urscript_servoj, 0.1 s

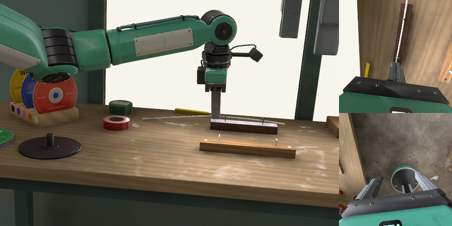R joints 109 3 -88 76 -72 97 -106, 570 97 1107, 0 0 -100, 0 -100 0, 110. L joints 38 60 -18 68 54 -96 -22, 586 702 838, 8 10 -99, -18 -98 -11, 2. Torso joints 571. Camera 393 -407 1164, 7 96 -28, 100 -6 5
servoj([1.9107, 0.0573, -1.5433, 1.3284, -1.2536, 1.6937, -1.8444]) # right
rq_move(0) # right
servoj([0.6717, 1.0534, -0.3215, 1.1864, 0.9499, -1.6778, -0.3882]) # left
rq_move(250) # left
set_torso([0.571])

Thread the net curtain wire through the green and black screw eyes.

servoj([1.9110, 0.0573, -1.5430, 1.3293, -1.2531, 1.6937, -1.8434]) # right
servoj([0.7054, 1.0345, -0.3418, 1.1646, 0.9245, -1.6875, -0.3874]) # left
rq_move(254) # left
